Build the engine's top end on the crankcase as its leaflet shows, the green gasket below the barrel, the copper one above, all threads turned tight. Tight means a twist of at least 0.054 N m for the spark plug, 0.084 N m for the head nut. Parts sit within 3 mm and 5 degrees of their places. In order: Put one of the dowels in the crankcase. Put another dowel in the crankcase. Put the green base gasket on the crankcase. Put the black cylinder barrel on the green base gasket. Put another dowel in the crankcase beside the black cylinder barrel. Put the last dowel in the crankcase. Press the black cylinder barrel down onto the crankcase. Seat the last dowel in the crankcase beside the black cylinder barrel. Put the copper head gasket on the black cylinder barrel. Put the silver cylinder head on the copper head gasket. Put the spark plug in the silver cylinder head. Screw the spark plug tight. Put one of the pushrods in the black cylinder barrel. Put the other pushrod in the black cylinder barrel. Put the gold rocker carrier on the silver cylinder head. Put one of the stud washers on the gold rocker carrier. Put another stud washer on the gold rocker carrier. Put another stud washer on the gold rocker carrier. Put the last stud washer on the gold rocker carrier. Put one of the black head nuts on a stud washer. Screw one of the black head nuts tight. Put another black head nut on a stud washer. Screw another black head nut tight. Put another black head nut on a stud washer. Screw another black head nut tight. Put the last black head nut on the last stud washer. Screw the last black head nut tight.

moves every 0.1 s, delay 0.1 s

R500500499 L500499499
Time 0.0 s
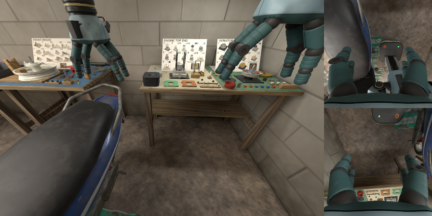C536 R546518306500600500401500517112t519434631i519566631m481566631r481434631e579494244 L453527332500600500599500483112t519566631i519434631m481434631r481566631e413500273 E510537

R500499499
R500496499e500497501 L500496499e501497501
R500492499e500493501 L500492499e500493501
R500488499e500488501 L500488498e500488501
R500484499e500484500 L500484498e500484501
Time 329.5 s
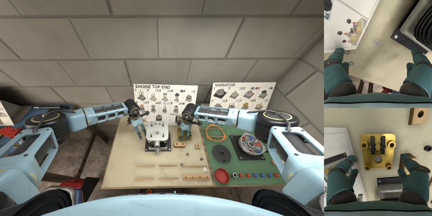C551 R534667334500600500492500400098t518443631i519557631m481557631r481443631e588577292 L458665340500600500551499414112t519577624i519423624m481423624r481577624e408578291 E500552

R500505499e497501501
R500511499e494503502
R500516499
R500517499
R501517499
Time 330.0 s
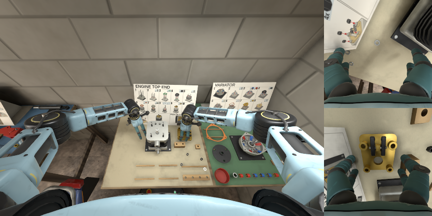C551 R534670334500600500492500400098t518443631i519557631m481557631r481443631e586578292 L458665340500600500551499414112t519577624i519423624m481423624r481577624e408578291 E500552

R500516498
R500511498
hold
hold
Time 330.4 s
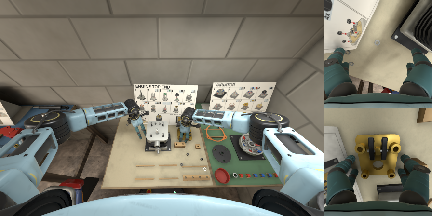C551 R534676334500600499492499400098t518443631i519557631m481557631r481443631e584580292 L458665340500600500551499414112t519577624i519423624m481423624r481577624e408578291 E500552

R500500499t500505500i500494500m500495500r500506500
Rt500503500i500498500m500498500r500503500
Rt500507501i500489502m500489502r500511502
Rt500504500i500495500m500496500r500505500
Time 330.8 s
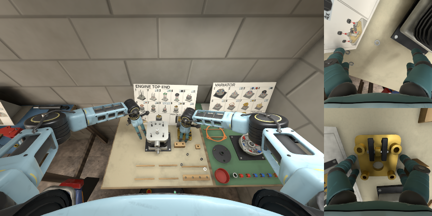C551 R534676334500600500492500400092t518446631i519554631m481554631r481446631e584580292 L458665340500600500551499414112t519577624i519423624m481423624r481577624e408578291 E500552

Rt500504500m500496500
Rt500503499i500503499m500504499r500497499
Rt500502500i500496500m500496500r500504500
Rt500509501i500484501m500485501r500515501
Rt500515501i500474500m500474500r500526500
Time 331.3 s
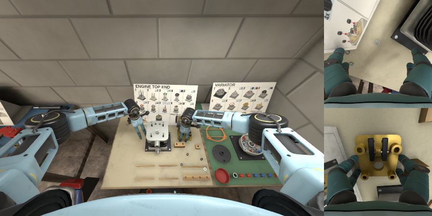C551 R534676334500600500492500400084t518451631i519551631m481551632r481450631e584580292 L458665340500600500551499414112t519577624i519423624m481423624r481577624e408578291 E500552

Rt500517500i500473499m500474499r500526499
hold
Ri500475499
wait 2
Lt500499500r500499500
Lt500497502i500503502m500503502r500497502
Lt500493505i500507505m500507505r500493505
Lt500491506i500510506m500510506r500491506
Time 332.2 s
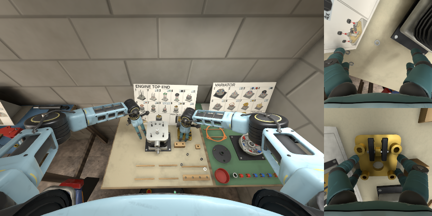C551 R534676334500600500492500400080t518452631i519548632m481549632r481452632e584580292 L458665340500600500551499414112t519575625i519424625m481424625r481576625e408578291 E500552

Lt500492505i500509505m500509505r500491505
hold
hold
Li500501501
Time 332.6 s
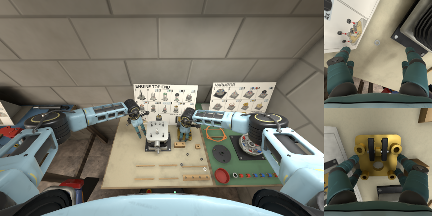C551 R534676334500600500492500400080t518452631i519548632m481549632r481452632e584580292 L458665340500600500551499414112t519567631i519434631m481433631r481567631e408578291 E500552

hold
R500494499 L500493499t500488500i500513500m500513500r500487500
R500483499 L500482499
R498469499500497501500 L500470499t500489500m500512500r500488500
R496456497500493500500 L499461499t500490500i500511500m500511500r500489500
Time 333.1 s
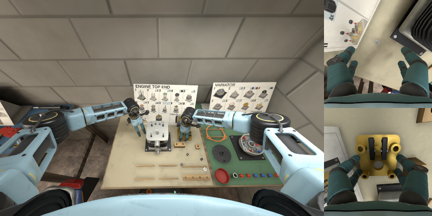C551 R534673333500600500492500400061t518461632i519538632m481545632r481456632e585580292 L458662340501600500551500414096t519556631i519444631m481444631r481556631e407577291 E500552

R491445495500486500500t500491500i500513499m500506499r500492499 L500477499t500489499i500512497m500512498r500488498
R487438494500479500500t501489499i500516498m500510498r500489498 L500510499t500489496i500512493m500512494r500488494
R489452495500482500500t501488499i500518498m500511498r500488498 L500524498t500489489i500513488m500512488r500488488
Rt501495499i500510499m500507499r500493499 Lt500483482i500517483m500517483r500484483
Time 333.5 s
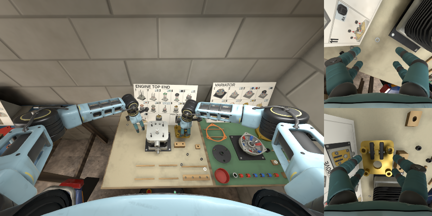C551 R531656333499600501509501400071t518455631i519543631m481544631r481456631e590572293 L458657340500600500551499414070t519544629i519457628m481457628r481543628e405574291 E500552

Rt501500500i500502500m500501500r500499500 L500508499t500486484i500514485m500514485r500486485
R499497498t500502500i500497500r500502500 L500502499t500489488i500511489m500511488r500489488
Rt500502500m500498500 Lt500492493i500509493m500508492r500491492
Ri500497500r500502500 Lt500492497i500508497m500508496r500492496
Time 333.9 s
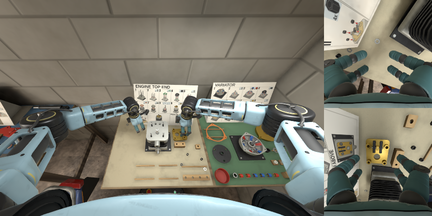C551 R530652332500600500515500401078t519453631i519547631m481547631r481453631e591569293 L458661340500600499551499414038t519527611i519473612m481473612r481528612e406576291 E500552

Rm500499500 Lt500497498i500505497m500505498r500495498
Lt500497499i500503499m500501499r500499499
Lt500496498i500507497m500506497r500494497
R500491499 Lt500499500i500501500m500501500r500499500
R500480499 Lt500497498i500506497m500507497r500493497
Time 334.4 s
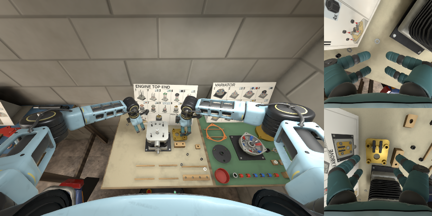C551 R530652332500600500515500401076t519454631i519546631m481546631r481454631e590569293 L458661340500600500551499414025t519521608i519480609m481478609r481522609e406576291 E500552

R498465498500495500500 Lt500501501i500498501m500500501r500500501
R494452496500488500500
R489442494500478500500
R485436491500470500500
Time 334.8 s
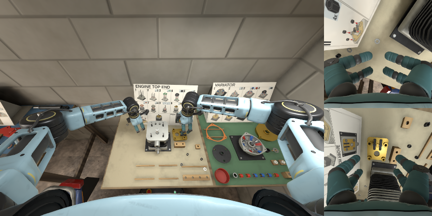C551 R529642332499600500519500402075t519454631i519546631m481546631r481454631e592565293 L458661340500600500551499414022t519520608i519482608m481481608r481518608e406576291 E500552

R479439489500464500500
R473447487500461499500
R467461485499459499500
R462475484499459499500
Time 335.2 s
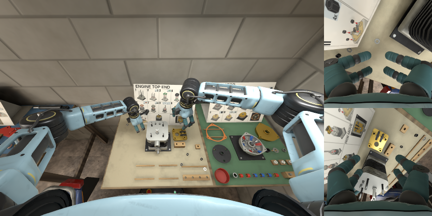C551 R523623329499600501553501415075t519454631i519545631m481546631r481454631e592558295 L458661340500600500551499414024t519520609i519480609m481480609r481519609e406576291 E500552

R458486482499460500500
R456492482500460500500
R455494481500461500500
R455495481500461500500
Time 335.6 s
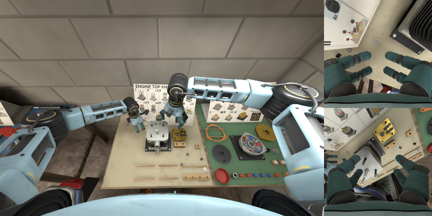C551 R510616324500600500586500448075t519454631i519545631m481546631r481454631e582555300 L458661340500600500551499414024t519520609i519480609m481480609r481519609e406576291 E500552

R457497482500463501500e464496510
R462501484500467501500
R473509488500476501500
R485517493500486501500
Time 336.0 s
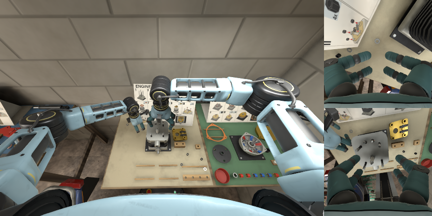C551 R496615318501600500599499489075t519454631i519545631m481546631r481454631e570554304 L458661340500600500551499414024t519520609i519480609m481480609r481519609e407576291 E500552

R494517496
R499511498
hold
hold
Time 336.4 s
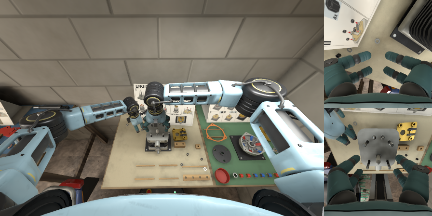C551 R491620317500600499600500501075t519454631i519545631m481546631r481454631e566556304 L458661340501600500551499414024t519520609i519480609m481480609r481519609e407576291 E500552

hold
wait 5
R502500499
hold
hold
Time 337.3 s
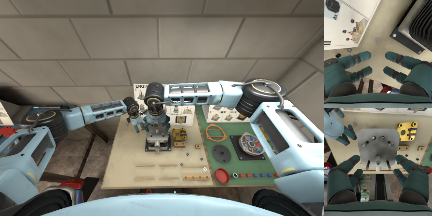C551 R492621317500600500600500501075t519454631i519545631m481546631r481454631e567556304 L458661340501600500551499414024t519520609i519480609m481480609r481519609e407576291 E500552

hold
R502489499500501500500t500499500i500502500m500501500r500498500 L494493494
R505480500500504500500t500489500i500511500m500511500r500489500 L487485489
R515480505500513500500 L477476483
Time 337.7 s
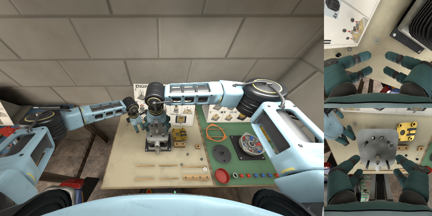C551 R492619317500600500600500500076t519454631i519546631m481546631r481454631e567556304 L457660339500600500551499414024t519520609i519480609m481480609r481519609e406576291 E500552

R525488509500522499500 L469469478
R534495513500530500500t500497500i500504500m500504500r500496500 L463463474
R540499516500535500500 L460459471
R542500517500537500500 L458456470
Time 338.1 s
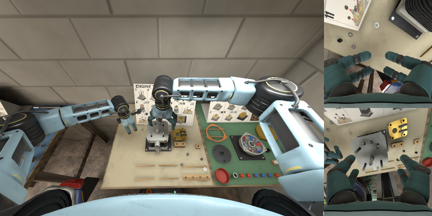C551 R500615320500600500597500476097t519443631i519556631m481556631r481444631e573554303 L447650332501600501551500414024t519520609i519480609m481480609r481519609e395571285 E500552

R543502517500538499500 L457457469
R541510516500538499500 L460460471499500501500
R538521515500537499500 L465465474
R533538513500536499500 L472472479
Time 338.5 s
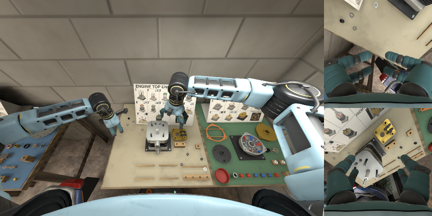C551 R514617326500600500578500437097t519443631i519556631m481557631r481443631e584554300 L433636323501600501551501414024t519520609i519480609m481480609r481519609e381563272 E500552

R530552511500535499500 L480479485
R526562510501534500500 L488487491
R523568508501533500500
R522570508501532500500
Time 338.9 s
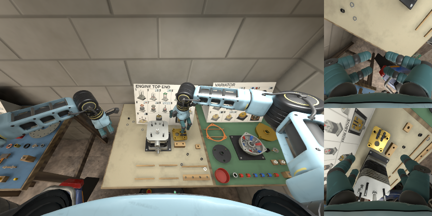C551 R523634331500600499546499411097t519443631i519556631m481556631r481443631e589561297 L426630319500600501551500414024t519520609i519480609m481480609r481519609e376559263 E500552

R520569507501530500500 L500499498
R517564505501525500500
R513557503501520500500
R508546501501512500500
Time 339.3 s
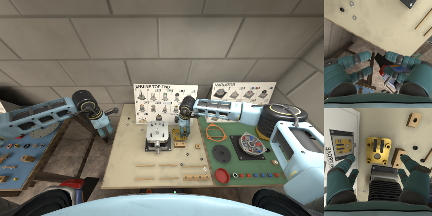C551 R529656333500600499515499401097t519443631i519556631m481556631r481443631e588571294 L426629318500600500551500414024t519520609i519480609m481480609r481519609e376558263 E500552

R504534500
R502521500
R501510499
hold
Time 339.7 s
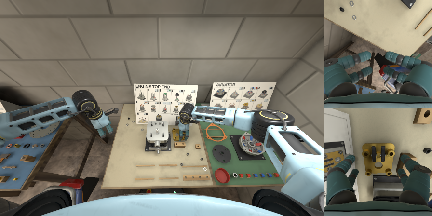C551 R531667334500600499507499400097t519443631i519556631m481556631r481443631e586577293 L426629318500600500551500414024t519520609i519480609m481480609r481519609e376558263 E500552

hold
hold
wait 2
R500505499
R500511499e494503501
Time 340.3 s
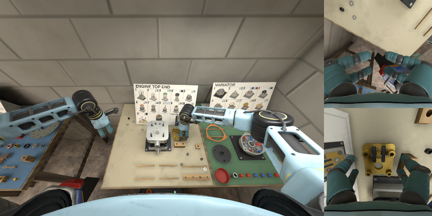C551 R531668333500600500508500400097t519443631i519556631m481556631r481443631e586578293 L426629318500600500551500414024t519520609i519480609m481480609r481519609e376558263 E500552

R500516499e493505500
R501517499e492506500
R501517499
R501516499
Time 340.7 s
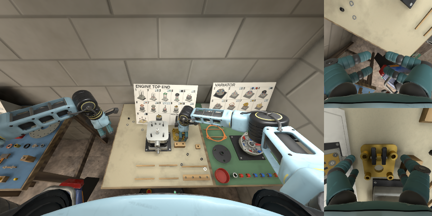C551 R531672334500600500508500400097t519443631i519556631m481556631r481443631e584579293 L426630318500600500551500414024t519520609i519480609m481480609r481519609e376558263 E500552

R501511499501500501500
hold
hold
Rt500506500i500493500m500494500r500507500
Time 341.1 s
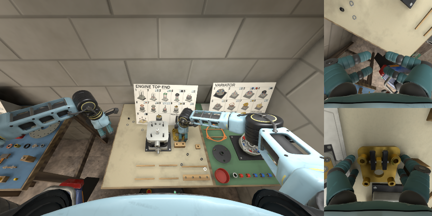C551 R531677333500600500508500400097t519443631i519556631m481556631r481443631e582581293 L426630318500600500551500414024t519520609i519480609m481480609r481519609e376558263 E500552

Rt500503501i500496501m500496501r500504501
Rt500510502i500484502m500485502r500516502
Rt500505500i500495500m500495500r500505500
Rt500503499i500501499m500502499
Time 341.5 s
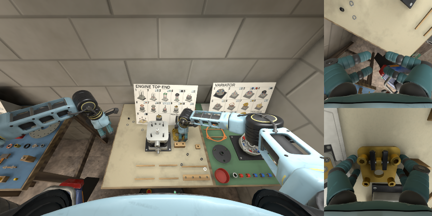C551 R531677333499600500508500400088t519448632i519552632m481552632r481449632e582582293 L426630318500600500551500414024t519520609i519480609m481480609r481519609e376558263 E500552

Rt500498499i500500499m500500499r500500499
Rt500507501i500484501m500485501r500515501
Rt500517500i500470499m500470499r500528498
Rt500522499i500463496m500463496r500536496
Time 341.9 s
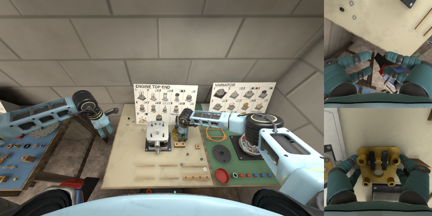C551 R531677333499600500508500400084t519450631i519550631m481550631r481451631e582582292 L426630318500600500551500414024t519520609i519480609m481480609r481519609e376558263 E500552

Rt500521499m500465496
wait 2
Rt500510500i500482500m500482500r500518500
Rt500499500i500501500m500499500r500499500
Rt500498500i500502500m500502500r500498500
Rt500496500i500504500m500504500r500496500
hold
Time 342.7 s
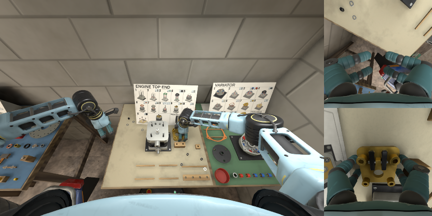C551 R531677333499600500508500400085t519450631i519551631m481551631r481450631e582582293 L426630318500600500551500414024t519520609i519480609m481480609r481519609e376558263 E500552

hold
Rm500499500
Rm500499500
R500500499
R500501499
R500502499
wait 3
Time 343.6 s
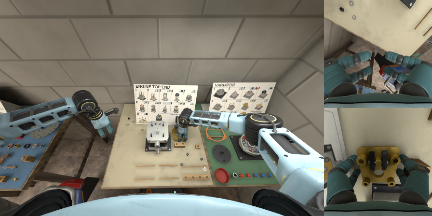C551 R531677334500600500508500400089t519448631i519553631m481552631r481448632e582582293 L426630318500600500551500414024t519520609i519480609m481480609r481519609e376558263 E500552

Rt500504500i500496500m500496500r500504500
hold
Rt500505500
Rt500505500i500495500m500495500r500504500
Rt500501500i500495500r500504500
Ri500494500m500499500r500504500
Rt500502500i500498500m500498500r500501500
Rt500511500i500485501m500485501r500514500
Rt500520499i500471499m500471499r500528498
Rt500526498i500461496m500461495r500537495
Rm500461495
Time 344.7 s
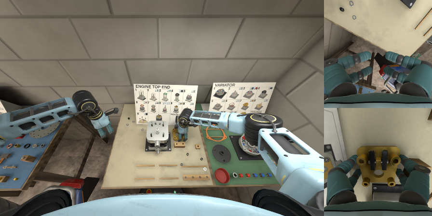C551 R530677334499600500508500400081t519453631i519550631m481550631r481453631e582582293 L426630318500600500551500414024t519520609i519480609m481480609r481519609e376558263 E500552

Rt500523499r500534496
Rt500521499i500465497m500465497r500532497
Rt500520499i500467497m500467497r500530497
Ri500468498m500468498r500529498
Rt500519499r500528498
Ri500469498m500469498
R501495499r500527498
R501484499m500470498
R501468500500497500500t500518500m500469498
R501453500500492500500
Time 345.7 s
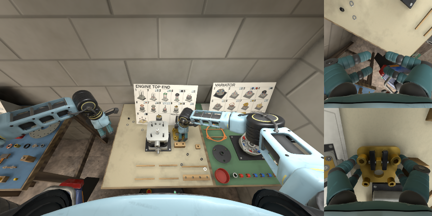C551 R530674333499600500508500400080t519454631i519550631m481550631r481453631e583581292 L426630318500600500551500414024t519520609i519480609m481480609r481519609e376558263 E500552

R501440500500484500500
R502430500500478500500t500521499i500467497m500466497r500531497
R502424501500473500500t500523498i500464496m500463496r500534496
R502422502499470499500t500524498i500463495r500535495
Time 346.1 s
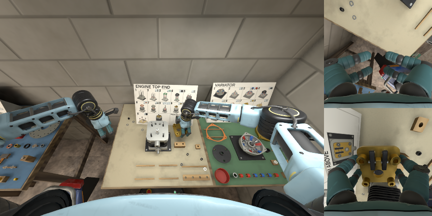C551 R531655334499600501525501403080t519453631i519549631m481549631r481453631e589573293 L426630318500600500551500414024t519520609i519480609m481480609r481519609e376558263 E500552

R500422501499468499500
R497422500499466499500i500463496e507464503
R487430496499464500500e499467506
R475443491499462500500t500523498i500464496m500464496r500534496
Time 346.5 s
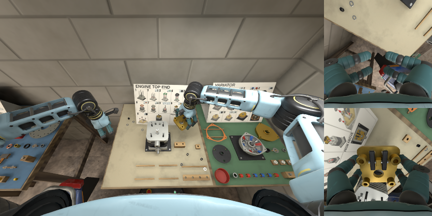C551 R530630335500600501558501419080t519453631i519549631m481549631r481453631e594561294 L426630318500600500551500414024t519520609i519480609m481480609r481519609e376558263 E500552

R460459486500461500500
R446474481500460499500
R438486478500460499500
R434491476500460500500t499522499i500465497m500465497r500533497
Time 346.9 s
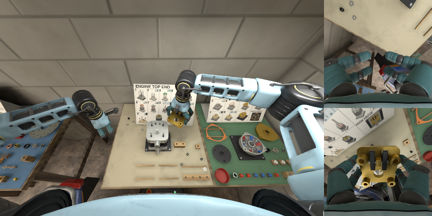C551 R517617331500600500587500451080t519453631i519549631m481549631r481453631e588554298 L426629318500600500551500414024t519520609i519480609m481480609r481519609e376558263 E500552

R436495477500462500500
R442499478500466501500
R456506483500474501500t500523499i500464496m500463496r500534496
R475515489500485501500
